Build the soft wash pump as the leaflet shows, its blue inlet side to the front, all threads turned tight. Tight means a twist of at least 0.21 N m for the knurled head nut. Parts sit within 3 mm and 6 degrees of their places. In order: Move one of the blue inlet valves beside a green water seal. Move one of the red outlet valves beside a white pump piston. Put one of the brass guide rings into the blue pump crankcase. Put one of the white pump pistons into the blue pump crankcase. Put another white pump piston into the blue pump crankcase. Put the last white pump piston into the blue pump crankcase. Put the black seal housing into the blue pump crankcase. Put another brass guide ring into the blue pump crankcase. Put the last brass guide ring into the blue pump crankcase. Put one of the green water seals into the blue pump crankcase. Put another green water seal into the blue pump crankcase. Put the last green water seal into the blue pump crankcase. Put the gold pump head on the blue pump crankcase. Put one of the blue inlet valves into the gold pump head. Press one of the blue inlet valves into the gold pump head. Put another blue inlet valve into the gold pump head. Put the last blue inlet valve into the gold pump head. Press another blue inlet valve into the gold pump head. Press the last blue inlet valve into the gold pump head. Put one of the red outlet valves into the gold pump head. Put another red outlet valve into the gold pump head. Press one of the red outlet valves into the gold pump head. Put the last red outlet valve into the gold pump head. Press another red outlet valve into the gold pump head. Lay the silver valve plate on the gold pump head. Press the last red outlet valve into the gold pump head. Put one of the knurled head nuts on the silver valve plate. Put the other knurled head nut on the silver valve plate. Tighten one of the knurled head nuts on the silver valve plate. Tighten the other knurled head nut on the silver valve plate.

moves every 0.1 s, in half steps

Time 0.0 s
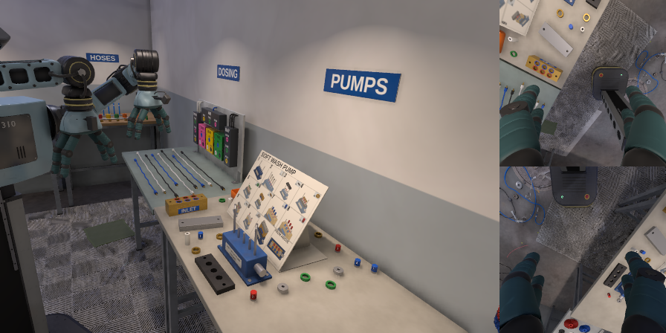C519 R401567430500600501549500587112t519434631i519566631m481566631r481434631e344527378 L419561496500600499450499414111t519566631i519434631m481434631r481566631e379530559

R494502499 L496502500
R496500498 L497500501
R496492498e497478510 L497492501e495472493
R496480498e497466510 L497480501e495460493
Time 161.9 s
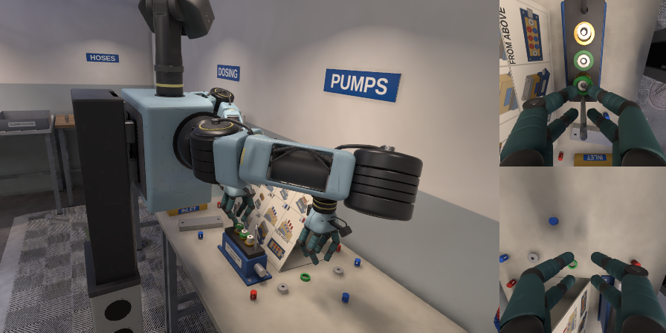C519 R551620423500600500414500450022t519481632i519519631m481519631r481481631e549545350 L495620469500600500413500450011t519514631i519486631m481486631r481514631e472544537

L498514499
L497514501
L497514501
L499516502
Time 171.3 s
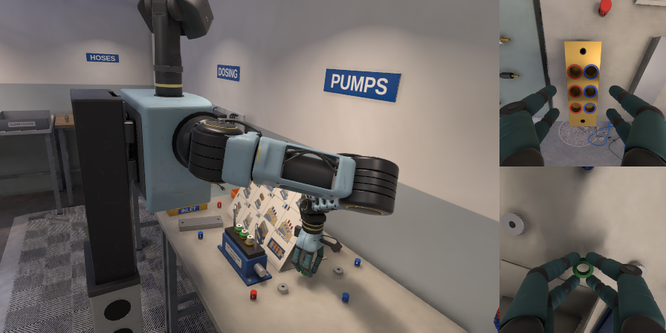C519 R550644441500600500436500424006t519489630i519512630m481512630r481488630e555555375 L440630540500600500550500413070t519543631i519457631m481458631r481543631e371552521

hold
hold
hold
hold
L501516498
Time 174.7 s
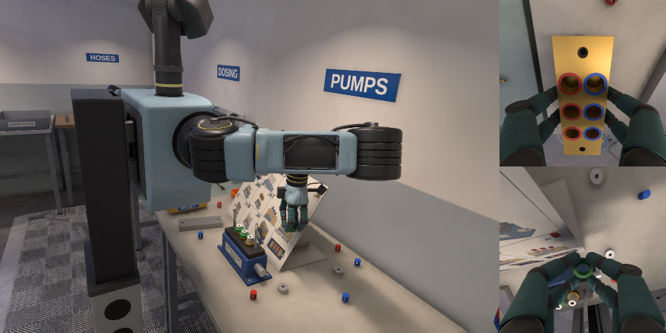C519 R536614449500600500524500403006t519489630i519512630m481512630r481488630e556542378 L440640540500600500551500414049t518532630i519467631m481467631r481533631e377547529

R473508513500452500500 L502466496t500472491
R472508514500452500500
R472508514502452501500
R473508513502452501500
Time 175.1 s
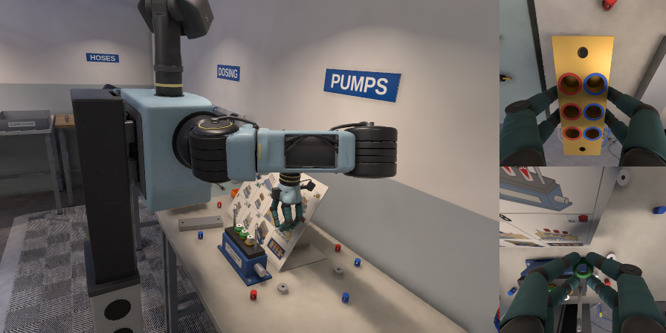C519 R531615452500600500550500413006t519489630i519512630m481512630r481488630e556542382 L440637540500600500551500414049t518532630i519467631m481467631r481533631e375546527

R473508513502452501500
R473508513500452500500
R471506512500452500500e497480528
R471506512500452500500
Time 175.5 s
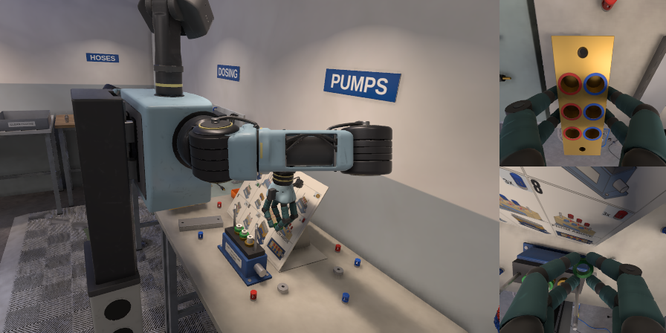C519 R527616454500600499572500430006t519489630i519512630m481512630r481488630e556543387 L440637540500600500551500414049t518532630i519467631m481467631r481533631e375546527

R472506510502452501500
R470508509502452501500
R469508506502452501500
R469508506502452501500
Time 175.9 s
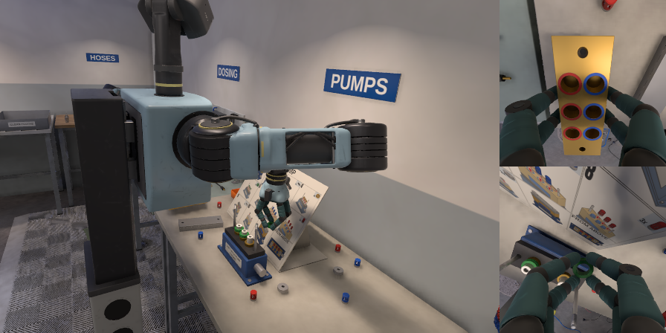C519 R522617456500600500588500453006t519489630i519512630m481512630r481488630e556542391 L440637540500600500551500414049t518532630i519467631m481467631r481533631e376546527

R469506504500452500500
R469506504500452500500
R468506501500452500500
R468506496502452501500
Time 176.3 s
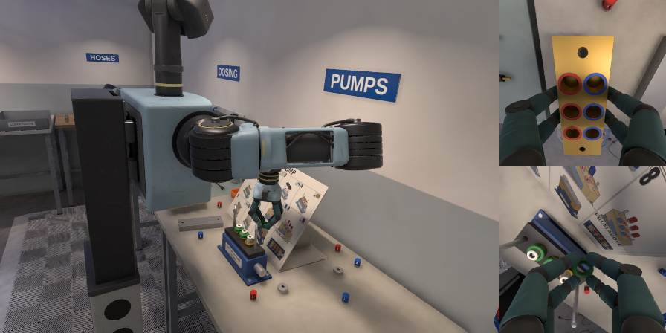C519 R517617457500600500598500479006t519489630i519512630m481512630r481488630e555543395 L440637540500600500551500414049t518532630i519467631m481467631r481533631e376546527

R469504490502452501500
R471502487502452501500
R474502481500452500500
R476502478500452500500
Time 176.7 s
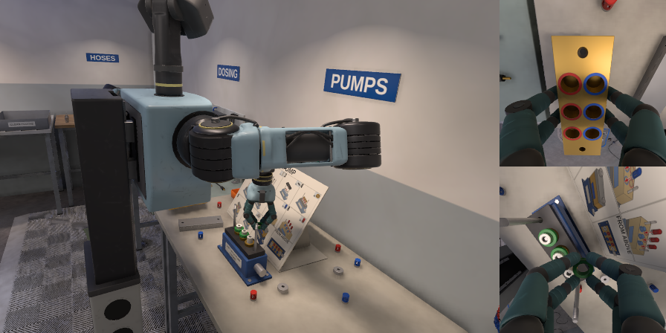C519 R512617455500600500600500507006t519489630i519512630m481512630r481488630e555543396 L440637540500600500551500414049t518532630i519467631m481467631r481533631e376546527

R477502474500452500500
R480502474500452500500
R480506474500452500500e499476493
R482510474500454500500e502476492
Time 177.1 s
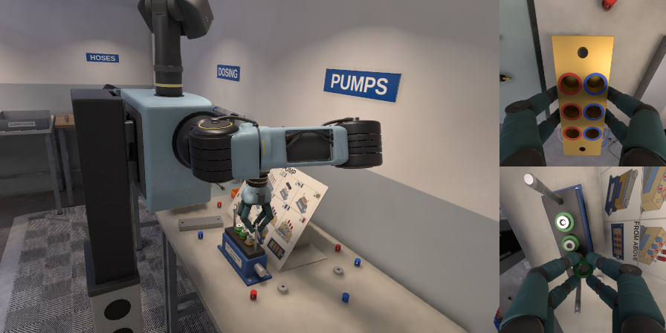C519 R509618452500600500594500534006t519489630i519512630m481512630r481488630e555542395 L440637540500600500551500414049t518532630i519467631m481467631r481533631e376546527

R484518478500460500500 Le487502482
R489524483500470500500i500498500
R493524487500480500500
hold
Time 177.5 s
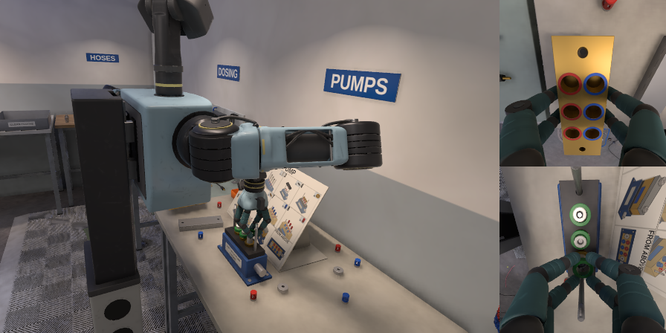C519 R507621449500600500587500549006t519489630i519512631m481512630r481488630e555543396 L440637540500600500551500414049t518532630i519467631m481467631r481533631e375547527

hold
Ri500499499
R499502497
hold
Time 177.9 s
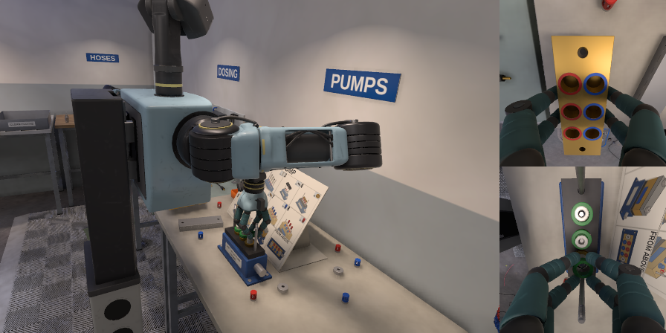C519 R507621449500600500586500550006t519489630i519512630m481512630r481488630e555543396 L440637540500600500551500414049t518532630i519467631m481467631r481533631e375547527

hold
R496504498
Rr500501500
R496506498
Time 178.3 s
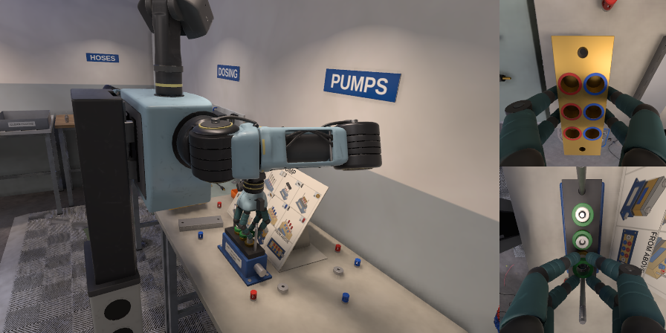C519 R507621449500600500587500550006t519489630i519512630m481512630r481488630e555543396 L440637540500600500551500414049t518532630i519467631m481467631r481533631e375547527

R499506497
R499508497
R499510497
R499512497
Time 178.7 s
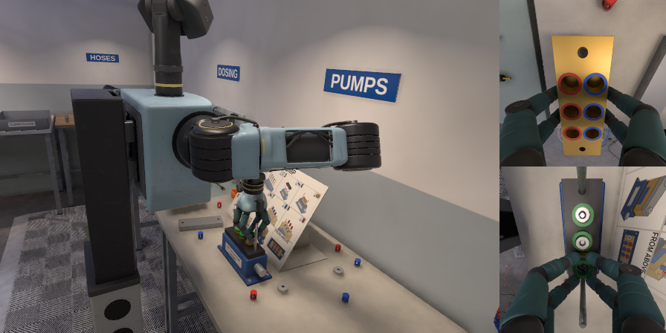C519 R506622449500600500586500550006t519489630i519512630m481512630r481488631e555544396 L440637540500600500551500414049t518532630i519467631m481467631r481533631e375547527

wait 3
Rm500499500
hold
Rt500499500i500501500m500501500r500499500 Lt500473492i499543481m499543481r499458482
Rt500497500i500503500m500503500r500497500
Ri500503500
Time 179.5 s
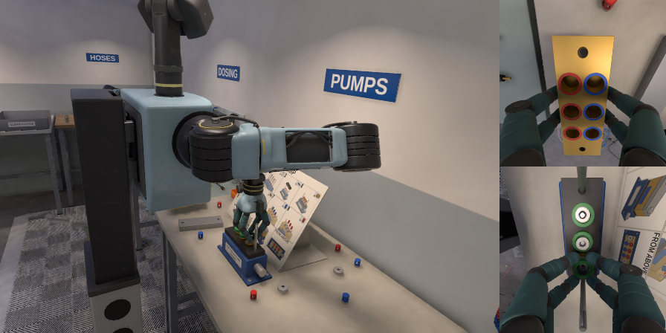C519 R506622449500600500587500550009t519488630i519513630m481514630r481487631e555544396 L440637540500600500551500414049t518532630i519467631m481467631r481533631e375547527

hold
Rt500498500r500498500
R499502497t500498500
R499498497t500498501i500502501m500501501
R499492497t500498501
R500488496
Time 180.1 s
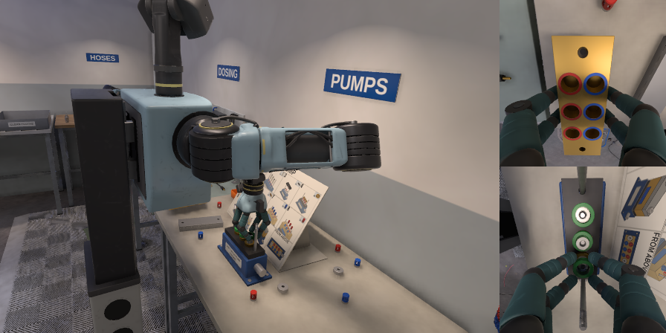C519 R506622449500600500587500550015t519484631i519515630m481516631r481484631e555544396 L440637540500600500551500414049t518532630i519467631m481467631r481533631e375547527

R503488490t500505498i500494498m500493498r500507498
R508490484t500502500i500498500m500498500r500502500
R512494477t500506498i500492498m500492497r500507498
R514500474t500498501i500502501m500501501r500498501
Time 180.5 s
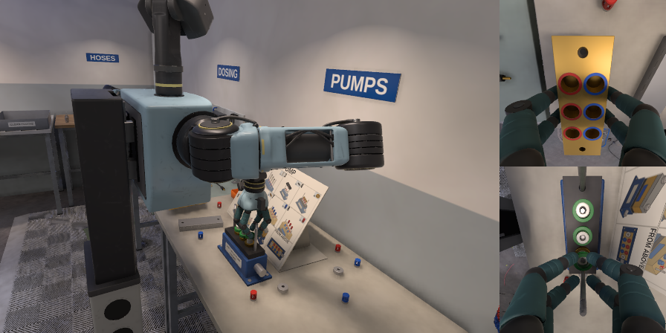C519 R507620447500600500586500550009t519487630i519512630m481512630r481488630e555543393 L440637540500600500551500414049t518532630i519467631m481467631r481533631e375547527

R510506478t500499501i500502501m500502501r500498501
R507512488
R501514494
R499514497
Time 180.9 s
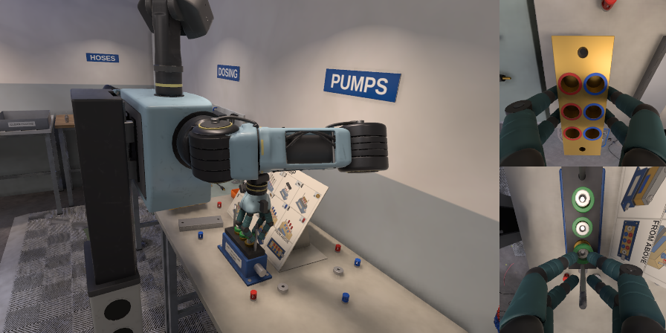C519 R509620445500600500586500550011t519486631i519513631m481513631r481486631e556543391 L440637540500600500551500414049t518532630i519467631m481467631r481533631e375547527

R499516497
R502518496
R502518496
R502518496t500499500i500501501
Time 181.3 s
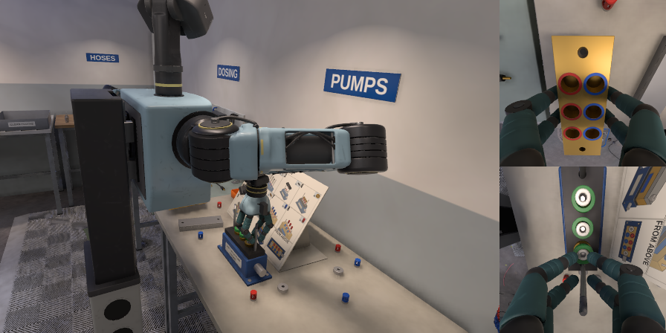C519 R509622445500600500586500550011t519486631i519514631m481514631r481486631e556544391 L440637540500600500551500414049t518532630i519467631m481467631r481533631e375547527

hold
R499512497
hold
Ri500502501
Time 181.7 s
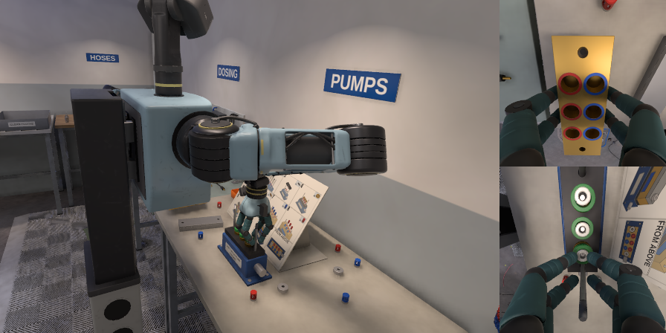C519 R509623445500600500586500550011t519486631i519513631m481514631r481486631e556544391 L440637540500600500551500414049t518532630i519467631m481467631r481533631e375547527

hold
Li499543480m499543480r499458482
R501504498t500497500i500505501m500503500r500497500 Li499543480m499543480r499458482
R501500498t500496500i500506501 Li499543480m499543480r499458482
R501498498t500496500i500506501 Li499543480m499543480r499458482
R499496497i500502500 Li499543480m499543480r499458482
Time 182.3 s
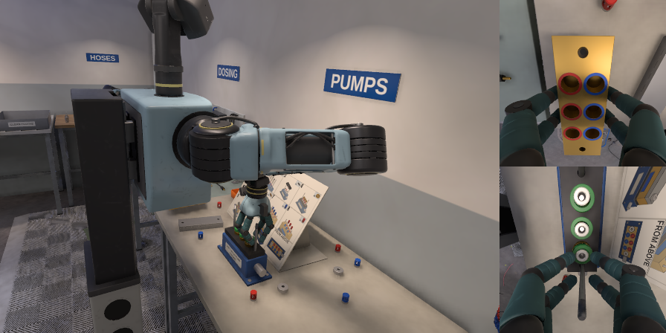C519 R509623445500600500587500550020t519482631i519518632m481516631r481484631e556544391 L440637540500600500551500414049t518532630i519467631m481467631r481533631e375547527

Rt500500501i500499500 Li499543480m499543480r499458482
R499504497t500501500 Li499543480m499543480r499458482
R499512497 Li499543480m499543480r499458482
R499516497 Li499543480m499543480r499458482
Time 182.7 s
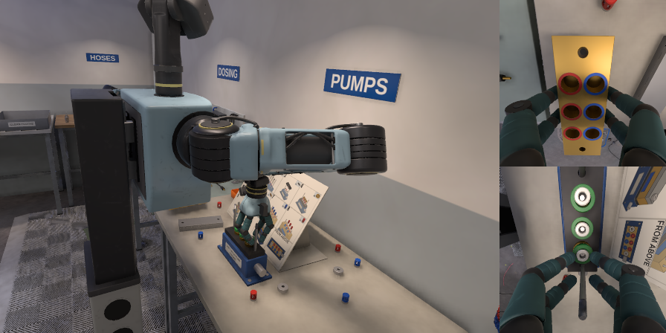C519 R509623445500600500586500550018t519483631i519517631m481517631r481483631e556544391 L440637540500600500551500414049t518532630i519467631m481467631r481533631e375547527

R499518497 Li499543480m499543480r499458482
R499518497 Li499543480m499543480r499458482
R499520497 Li499543480m499543480r499458482
R501520498 Li499543480m499543480r499458482
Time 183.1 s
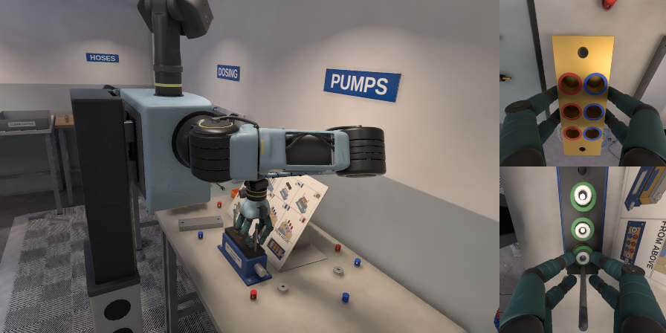C519 R509625445500600500587500550018t519483631i519517631m481517631r481483631e556545391 L440637540500600500551500414049t518532630i519467631m481467631r481533631e375547527

R502518496i500499499 Li499543480m499543480r499458482
Li499543480m499543480r499458482
Li499543480m499543480r499458482
Rt500502500i500497500m500496499r500504499 Li499543480m499543480r499458482
Rt500505498i500492498m500491497r500508497 Li499543480m499543480r499458482
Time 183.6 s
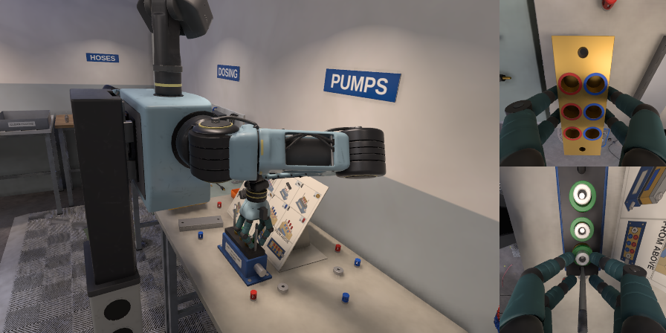C519 R509625445500600500586500550018t519482631i519516630m481516631r481484631e556546391 L439637540500600500551500414049t518532630i519467631m481467631r481533631e375547527

R499512497 Li499543480m499543480r499458482
Rm500494498 L504492497i499543480m499543480r499458482
R499508497t500502500i500497500m500501500r500499500 L512476495500504500500i499543480m499543480r499458482
R500504496t500499501i500502501m500506501r500494502 L523456492500512500500i499543480m499543480r499458482
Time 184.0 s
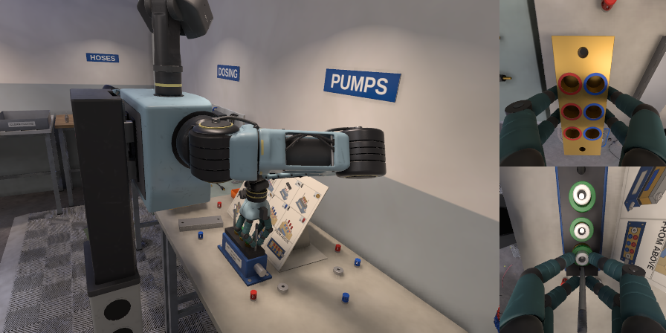C519 R509625445500600501587500550014t519484630i519514629m481510629r481489629e556546391 L440636540500600500550500413049t518532630i519467631m481467631r481533631e375547527

R500502496t500497501i500506502m500510502r500491502 L549440481500524500500i499543480m499543480r498458482
R499500497t500496501m500509502r500492502 L572432471501536498500i499543480m499543480r498458482
R499494497i500507502 L593436461500544500500i499543480m499543480r498458482
R499488497t500497501i500506502 L605442456500546500500i499543480m498543480r498458482
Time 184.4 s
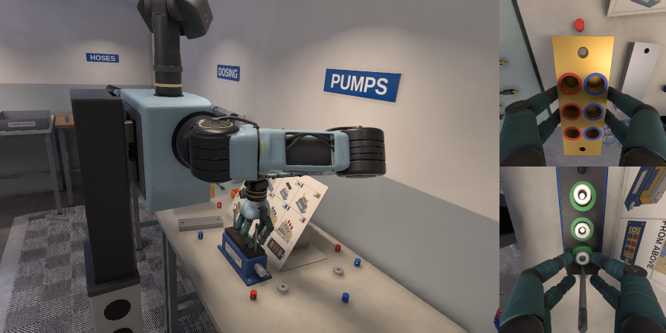C519 R509625445500600500587500550022t519480631i519519631m481519631r481481631e556546391 L450626536500600500535500406049t518532630i519467631m481467631r481533631e379547531

R499470497t500499500i500503501 L608450451500548500500i498543480m498543480r498458482
R501448498t500501500i500501500e499448486 L605452443501548498500i498543480m498543480r498458482
R501420498t500501500i500499499e500432475 L599454433501548498500i498543480m498543480r498458482
R506402497500502500500t500499500i500501499m500502500r500497500 L594454426501548498500i498543480m498543480r498458482
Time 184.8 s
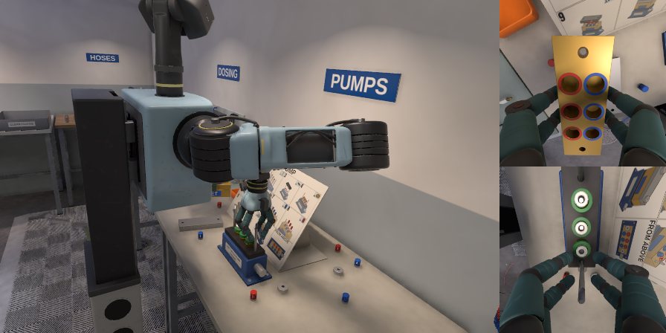C519 R509617445500600500587500550025t519480631i519521631m481520631r481481631e556541390 L467618528500600500507500400049t518532630i519467631m481467631r481533631e395548544

R536408496500508500500i500501500 L587454417500548500500i498543480m498543480r498458482
R570428497500516500500m500502500r500498500 L580454409498548499500i498543480m498543480r498458482
R603454498500522500500 L572454403498548499500i498543480m498543480r498458482
R623474500500526500500 L566454397498548499500i498543480m498543480r498458482
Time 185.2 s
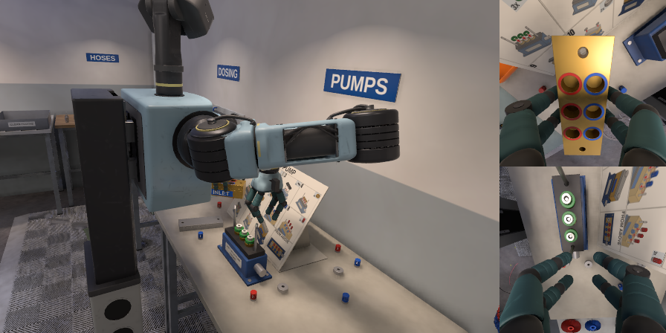C519 R518603445500600500590500544027t519478631i519522631m481522631r481478631e555534381 L481611514500600500480500402049t518532630i519467631m481467631r481533631e416547551

R633488501500528500500 L559454393500548500500i498543480m498543480r498458482e635458506
R635498502500528500500 L554456391500548500500i498543480m498543480r498458482
R637506503501528498500 L548456389501548498500i498543480m498543480r498458482
R637512503501528498500 L542458387498548499500i498543480m498543480r498458482
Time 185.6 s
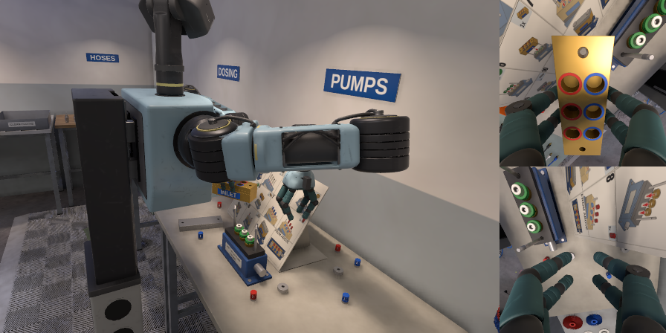C519 R540602446499600500596501529028t519478631i519522631m481522631r481478631e555536372 L491604496499600500454500411049t518532630i519467631m481467631r481533631e439543551

R636520505499528497500e499500497 L539458385498548499500i498543480m498543480r498458482
R635528506499528497500e501500507 L535460383498548499500i498543480m498543480r498458482
R632540512499528497500e503502524 L534462382498548499500i498543480m498543480r498458482
R627552513501528498500 L530466380498548499500i498543480m498543480r498458482
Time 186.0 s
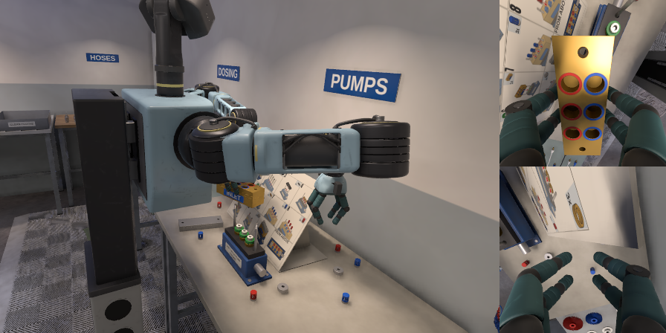C519 R563605448499600499599501514028t519478631i519522631m481522631r481478631e555538373 L497598478500600500431500428049t518532630i519467631m481467631r481533631e461540544

R619566516501528498500 L528476384498546499500i498543480m498543480r498458482e603466421
R610578520502528496500 L525490393498542499500i498543480m498543480r498458482e589476423
R600592521500528496500 L520510420498530499500i498543480m498543480r498458482e563482438
R589602525500528496500 L511524449498518499500i498543480m498543480r498458482
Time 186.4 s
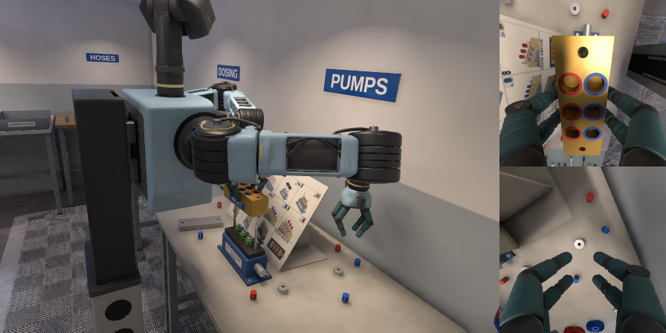C519 R582617450498600500600502498028t519478631i519522631m481522631r481478631e556544382 L501596460499600500415500447049t518532630i519467631m481467631r481533631e477538531

R574604523500526496500 L506524476i498543480m498543480r498458482
R559600520500522496500 Li498543480m498543480r498458482
R538584514502516496500 Lt501473493i498543480m498543480r498458482
R520568509 Li498543480m498543480r498458482
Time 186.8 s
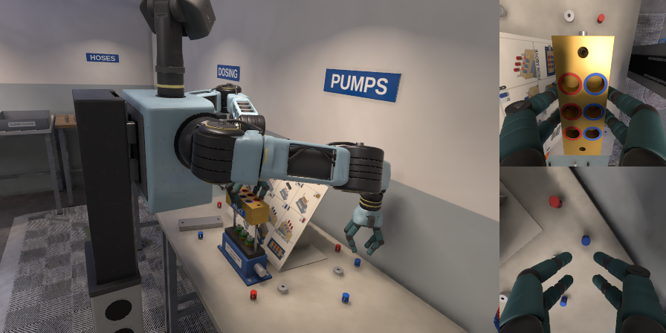C519 R593633454499600499599501485028t519478631i519522631m481522631r481478631e555555393 L502599457499600500413499450049t519532630i519467631m481467631r481533631e480539529

R507544504 Li498543480m498543480r498458482
Lt500473492i498543480m498543480r498458482
Li498543480m498543480r498458482
Li498543480m498542480r498458482
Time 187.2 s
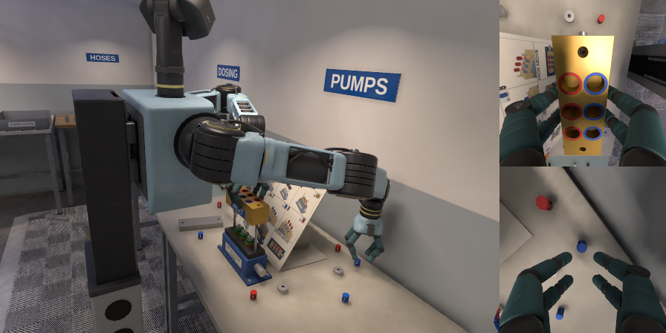C519 R594638454499600500599501483028t519478631i519522631m481522631r481478631e554558395 L502599457500600500414500450049t519533631i519467631m481468631r481533631e480539529

Li498543480m498542480r498458482
Li498543481m498542481r498458483
Li498543481m498542481r498458483
Li498543480m498542481r498458482
R497500501 L496496500i498543480m498542481r498458482
Li498543480m498542481r498458482
Li498543480m498542481r498458482
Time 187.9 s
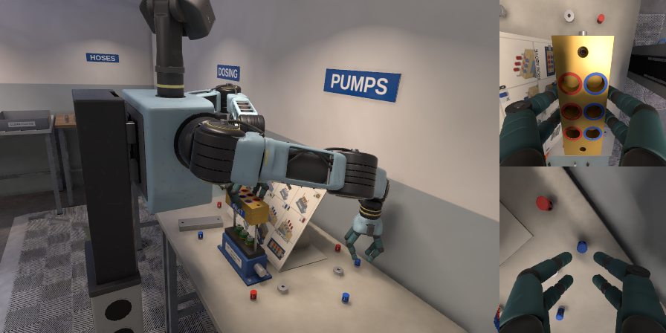C519 R594638454500600500599500483028t519478631i519522631m481522631r481478631e554558395 L502599457500600500414500450049t519533631i519467631m481468631r481533631e480539529

R499500502 Li498543480m498542481r498458482
Li498543480m498542481r498458482
Li498543481m498542481r498458483
Li498543481m498542481r498458483
R497510501 L498498499501502498500i498543480m498542481r498458482
R496524503 L498500499503502499500i498543480m498542481r498458482
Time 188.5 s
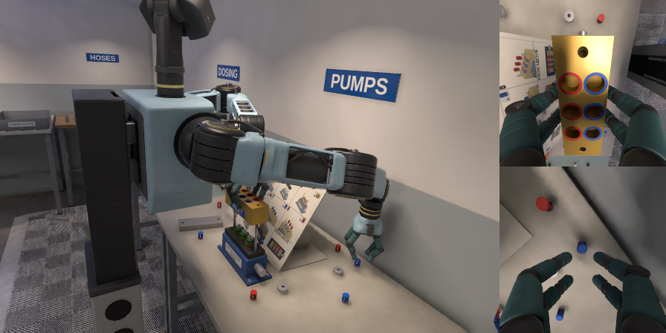C519 R594639454500600500599500483028t519478631i519522631m481522631r481478631e554558395 L502599457500600500413500450049t519533631i519467631m481468631r481533631e480539529

R496538503 L498502499i499543480m498542481r498458482
R496544503 L500504500i499543481m499542481r498458483
R497540501 L500506500i499543481m499542481r499458483
R497530501 L498510499i499543481m499542481r499458482
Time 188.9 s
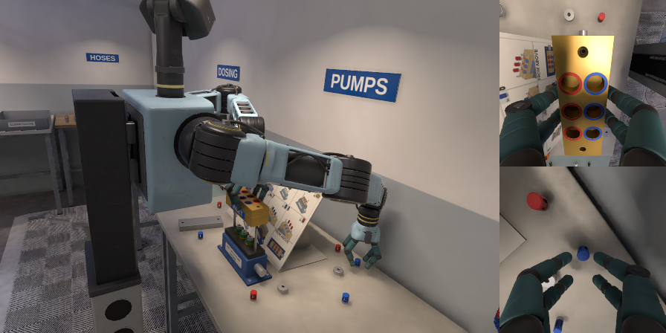C519 R593645455500600500599501483028t519478631i519522631m481522631r481478631e552562398 L502600457500600501413500450049t519533631i519467631m481468631r481533631e480539528

R500518500t500505500i500494500m500495500r500505500 L498512499i499543481m499542481r499458482
R500510500 L498516499i499543481m499542481r499458483
Rt500505500m500495500r500505500 L498518499i499543481m499542481r499458483
Rt500504500i500495500m500495500r500505500 L498520499t499473493i499543481m499542481r499458483
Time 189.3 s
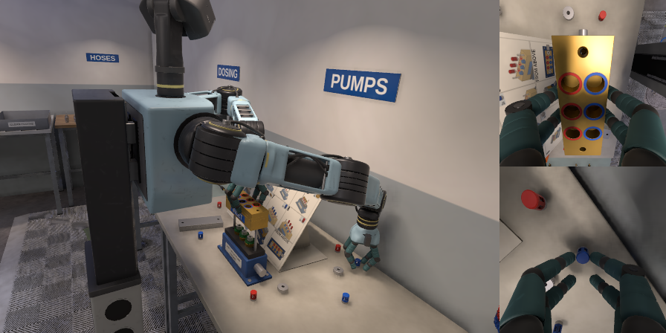C519 R594647455500600500599500483017t519483631i519517631m481517631r481483631e552563398 L502603457500600501413500451049t519533631i519467631m481468631r481533631e480540528

Rt500507498i500489497m500490497r500510497 L498516499i499543481m499542481r499458482
Rt500514494i500478490m500478490r500521491 L498512499i499543480m499542481r499458482
R500498500t500517491i500474486m500476487r500524487 L498508499i499543480m499542481r499458482
R500492500t500514494i500479490m500486493r500514493 Li499542480m499542481r499458482
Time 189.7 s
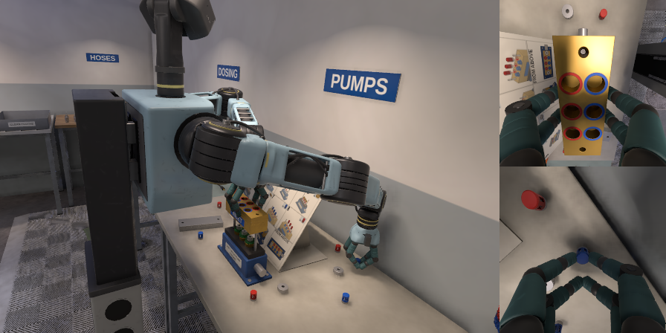C519 R594647455500600500599500483011t519486630i519514631m481505627r481494627e552563398 L502606457500600501413500451049t518533631i519468631m481468631r481533631e481542528

R498484499t500512495i500481491m500491496r500509496 Li499542481m499542481r499458482
R497476501t500511496i500481492m500492497r500508497 Li499542481m499542481r499458482
R498470499i500482492 Li499542481m499542481r499458482
R499466502t500511497m500493497r500507497 Li499542481m499542481r499458482
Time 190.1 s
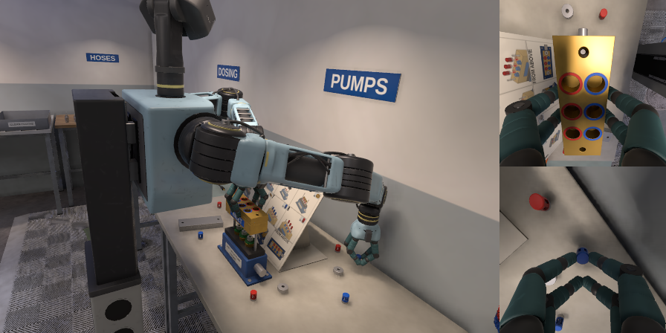C519 R594642455500600500599500483012t519486630i519514631m481506628r481494628e553561397 L502606457500600501413500451049t518533631i519468631m481468631r481533631e481542528

R499472502t500510497i500484493m500494497r500506497 Li499542481m499542481r499458482
R500482500t500509497i500485494m500495498r500505498 Li499542481m499542481r499458482
Rt500508497i500488495m500497499r500503499 Li499542481m499542481r499458482
Rt500506498i500490496m500499500r500501500 Li499542481m499542481r499458482
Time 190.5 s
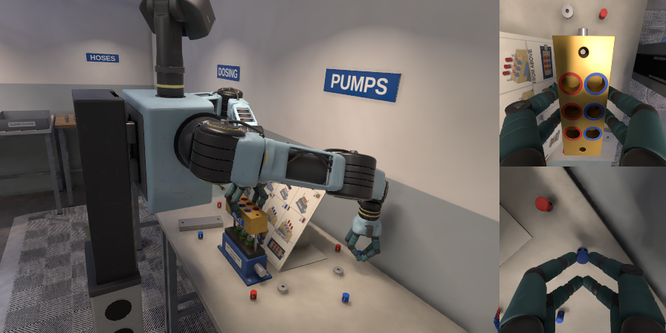C519 R594639455500600500599500483013t519486631i519515631m481506628r481493628e554559396 L502606457500600501413500451049t518533631i519468631m481468631r481533631e481542528

Rt500505498i500492497m500501500r500499500 Li499542481m499542481r499458482
R497502501t500504499i500493498m500502501r500498501 Li499542481m499542481r499458482
Rt500503499i500494498m500503501r500497501 L498498499i499542481m499542481r499458482
L498508499i499542481m499542481r498458482
L498520499i499542481m499542481r498458482
Rt500504499i500493498 L497532501i499542481m498542481r498458482
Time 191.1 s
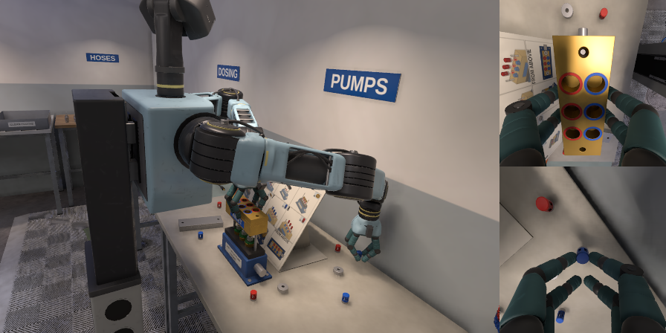C519 R594639455500600500599500483014t519485631i519515631m481509629r481490629e554559396 L502608457500600501413500451049t518533631i519468631m481468631r481533631e481543528

Ri500492497m500499499r500501499 L497538501i498542481m498542481r498458482
Rt500505498i500491497m500498499r500502499 L497536501i498542481m498542481r498458482
L498530499i498542481m498542481r498458482
L498524499i498542481m498542481r498458482
